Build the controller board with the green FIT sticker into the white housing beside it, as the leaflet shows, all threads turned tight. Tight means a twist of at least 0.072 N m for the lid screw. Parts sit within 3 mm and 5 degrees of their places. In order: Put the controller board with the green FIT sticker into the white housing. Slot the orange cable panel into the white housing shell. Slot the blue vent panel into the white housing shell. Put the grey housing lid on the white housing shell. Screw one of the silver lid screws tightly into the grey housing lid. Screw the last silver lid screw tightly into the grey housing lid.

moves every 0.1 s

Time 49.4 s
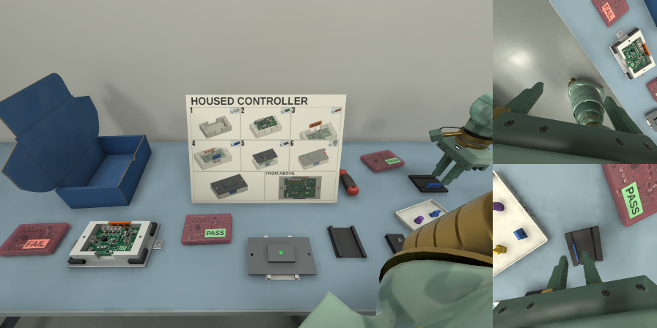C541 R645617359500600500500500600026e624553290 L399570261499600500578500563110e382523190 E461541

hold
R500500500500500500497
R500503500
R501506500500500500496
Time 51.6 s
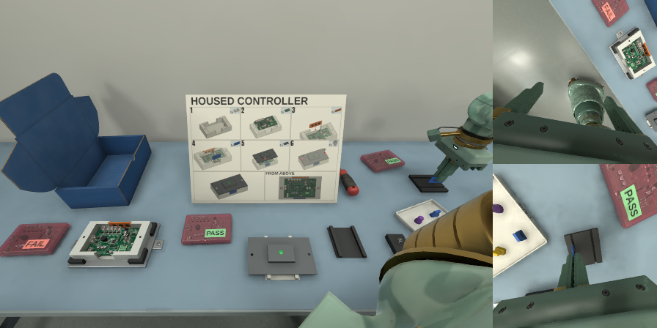C541 R643615359500600500501500600002e624553290 L399571261499600500578500563110e381523190 E461542

R471466492e506493483
R457467489500500501500e506491480
R448471487
R443475486
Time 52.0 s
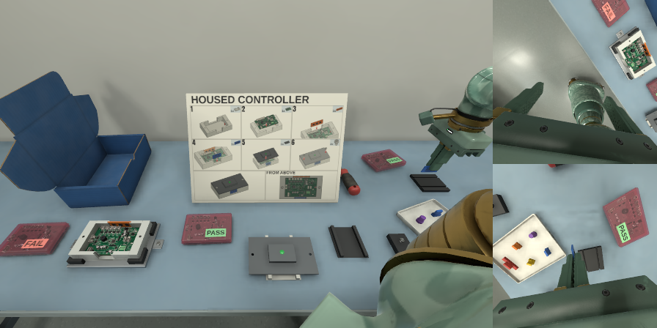C541 R624600354501600501500499600002e627547281 L399569260499600500578500563110e382522190 E461541

R441481485e502487493
R440486485500500501500e501490497
R438489485e499490504
R438491484e497490510
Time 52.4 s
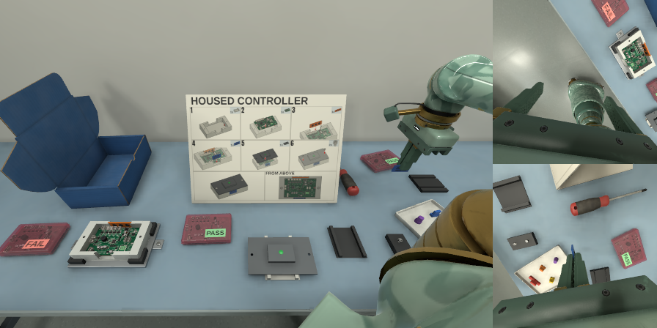C541 R598595347501600501500499600002e627543280 L399570260499600500578500563110e382523190 E461541

R437491484e496492515
R438491485e494492521
R438490484e491493527
R437490484e488496533
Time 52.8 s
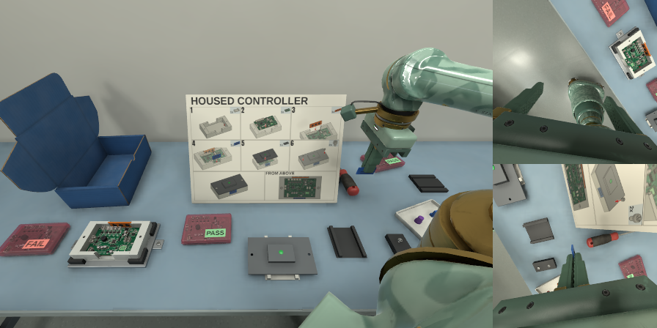C541 R571591340501600501500499600002e625539289 L399570260499600500578500563110e382523190 E461541

R437491484e483500540
R437492484e476505547
R437493484e471510550
R437495484
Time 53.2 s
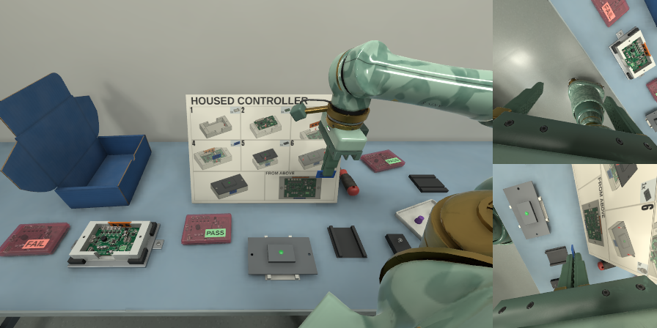C541 R544588333501600500500500600002e614541309 L399570260499600500578500563110e382523190 E461541

R437497484
R438500484500500501500
R438503483
R439506483e437510536
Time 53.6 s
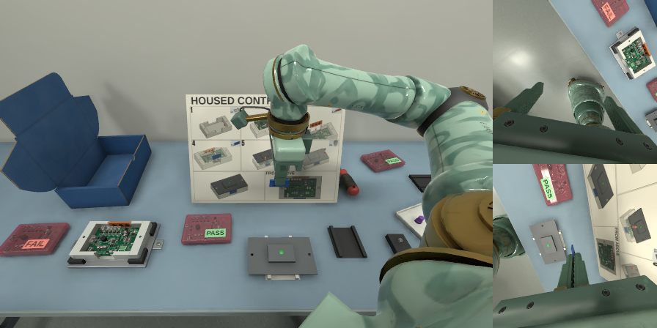C541 R517588326501600500500500600002e590550331 L399570260499600500578500563110e382523190 E461541

R439508484e435507528
R439508484
R439509484
R439510484
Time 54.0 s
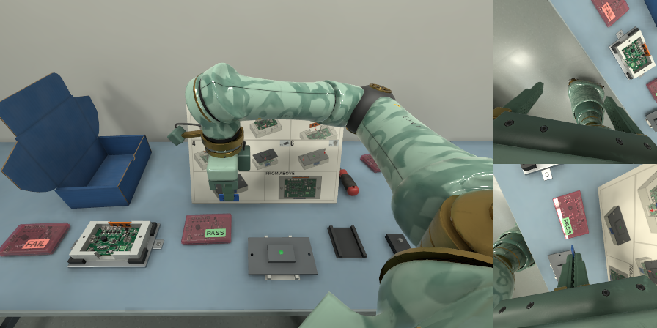C541 R490592319501600500500500600002e560552341 L399570260499600500578500563110e382523190 E461541

R439509485e437509501
R440509485e437510494
R440510485e441510489
R440510485e443509484
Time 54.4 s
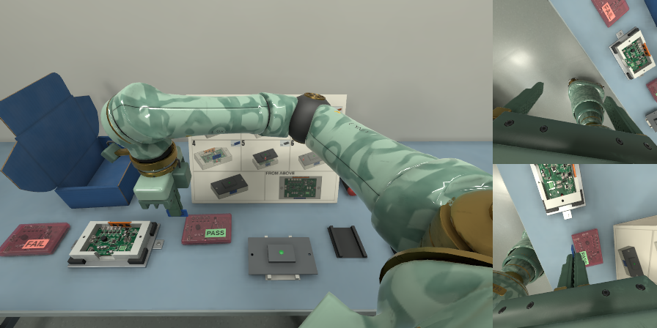C541 R463596312501600499500501600002e532556339 L399570260499600500578500563110e382523190 E461541

R440511485e444509479
R440512485e446510474
R441514485e449512468
R443516486e452512464
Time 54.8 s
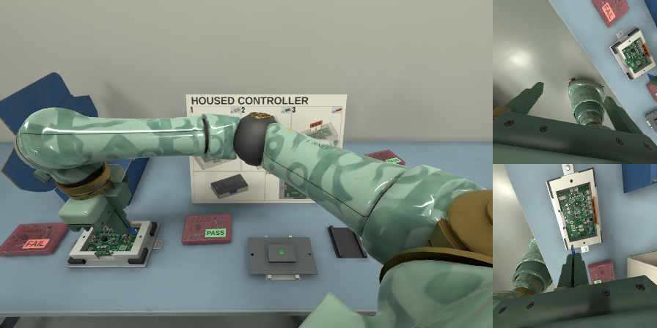C541 R436602305501600499500501600002e508560327 L399570260499600500578500563110e382523190 E461541

R451520488e460513464
R463523492
R479521497
R493517500501500501500
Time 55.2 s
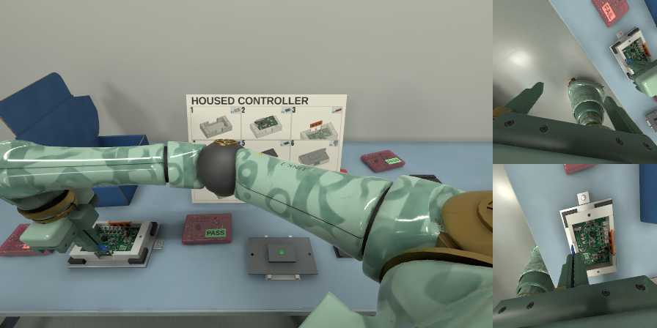C541 R423611302500600499500501600002e494564314 L399570260499600500578500563110e382523190 E461541

R499511502
hold
R501500501
hold
hold
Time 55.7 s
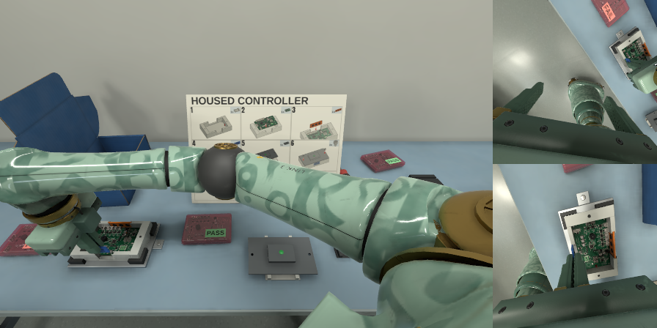C541 R423613302500600500500500600002e494566313 L399570260499600500578500563110e382523190 E461541

R501500500500500502500
R502500500500500505500
R503501500500500508500
R503501501499500509500
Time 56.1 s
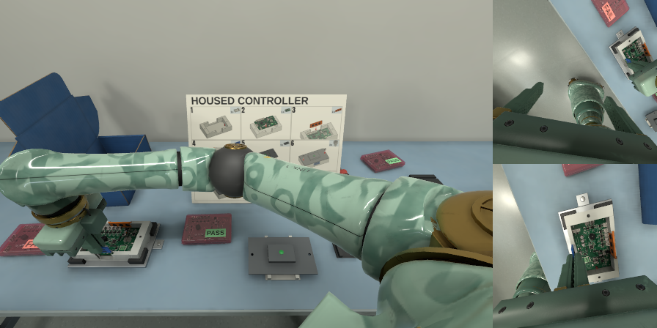C541 R423613302491600500500500600002e498568316 L399570260499600500578500563110e382523190 E461541

R503501501499500507500
R502500500500500505500
R501500499500500503500
hold
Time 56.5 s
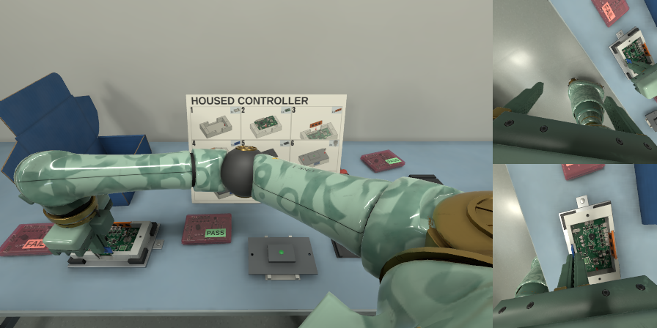C541 R424613302485599499500501600002e502572319 L399570260499600500578500563110e382523190 E461541

R501502500
R501504500
R501504500
R502502500500500499500
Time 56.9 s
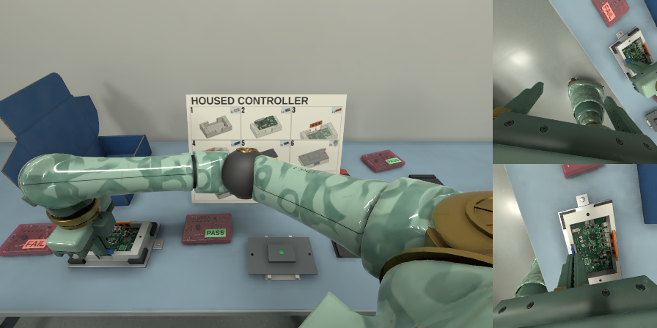C541 R424615302485599499500501600002e502573319 L399570260499600500578500563110e382523190 E461541

R502500500500500495500
R501501500500500491500
R500502500500500490500
R500504500500500492500
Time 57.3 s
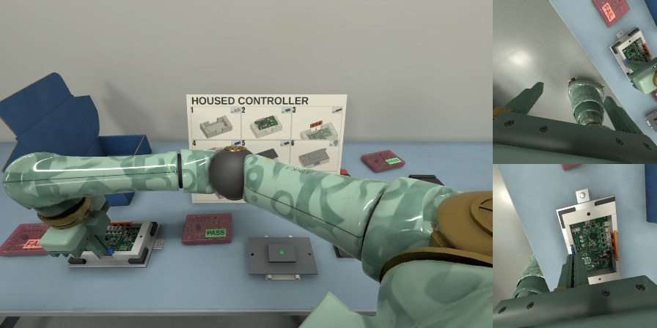C541 R424616303497600498501502600002e498569316 L399570260499600500578500563110e382523190 E461541

R500505500
R500507500
R500507500
R500506500
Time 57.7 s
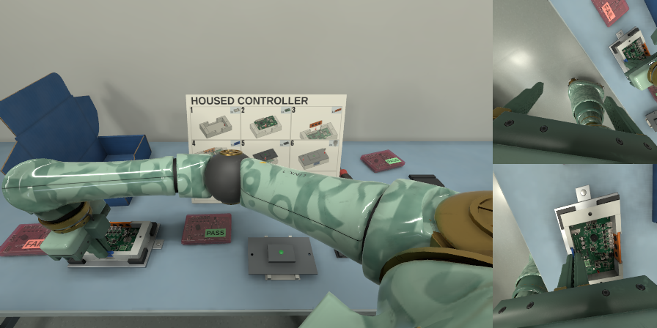C541 R424619302499600498500502600002e496570314 L399570260499600500578500563110e382523190 E461541

R500505500
R501504500
hold
R501501500500500499500
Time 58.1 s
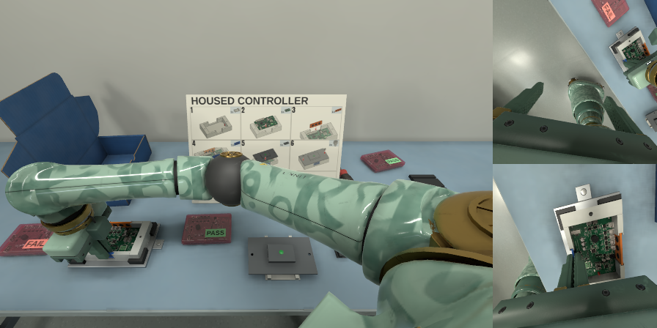C541 R424620302499600499501502600002e496571314 L399570260499600500578500563110e382523190 E461541

hold
hold
R500500500500500500514
hold
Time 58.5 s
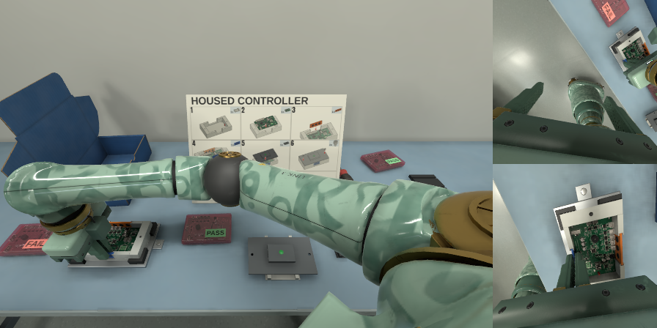C541 R424620303500600498500502600015e496570313 L399570260499600500578500563110e382523190 E461541

hold
hold
hold
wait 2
R501493499
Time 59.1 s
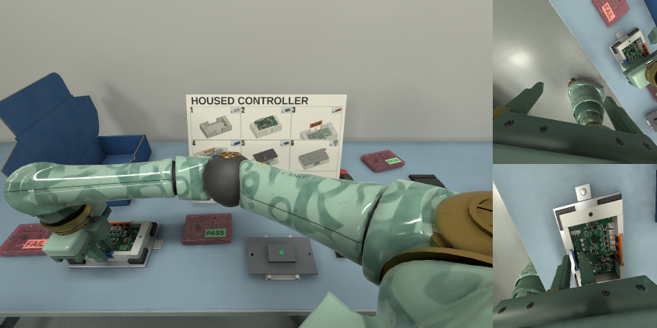C541 R424620302500600498500502600016e496571313 L399570260499600500578500563110e382523190 E461541

R502484500
R507473503
R514465506
R523458511501500500500
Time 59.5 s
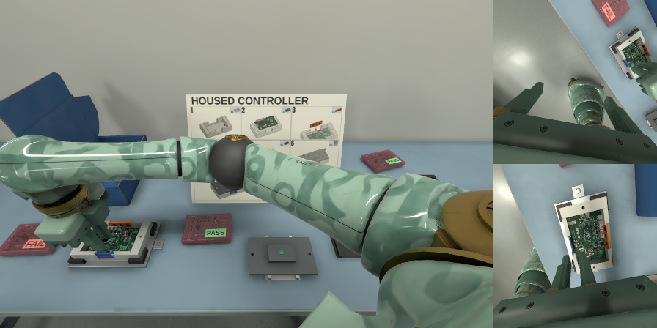C541 R428607304499600499500501600016e498565318 L399570260499600500578500563110e382523190 E461541

R532454514
R537452516
R541456518
R547469521e541480526
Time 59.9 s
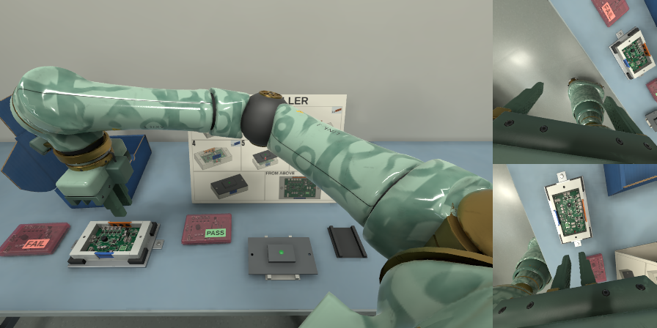C541 R445588312499600500500500600016e511551331 L399570260499600500578500563110e382523190 E461541

R553483523e548491524
R557493524e555496522
R558498524e557499517
R558500525e558501512
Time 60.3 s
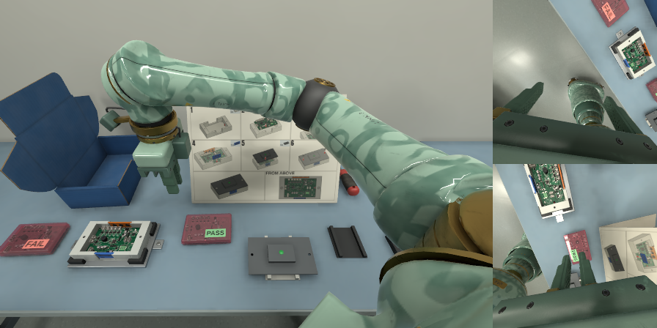C541 R469585322499600500500500600016e534549340 L399570260499600500578500563110e382523190 E461541

R558500525e559502507
R554500523e554502502
R547499520e546501498
R533500513
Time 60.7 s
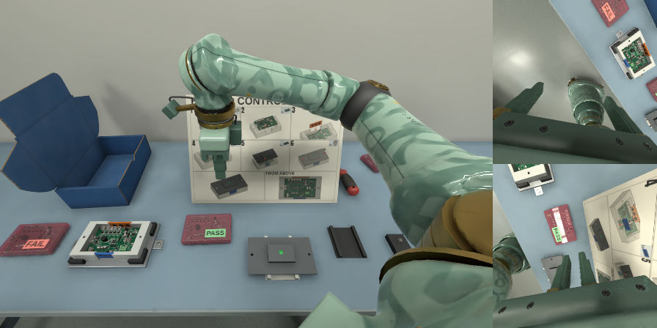C541 R490585332499600500500500600016e558551341 L399570261499600500578500563110e381523190 E461541

R520500508
R510500504
hold
hold
hold
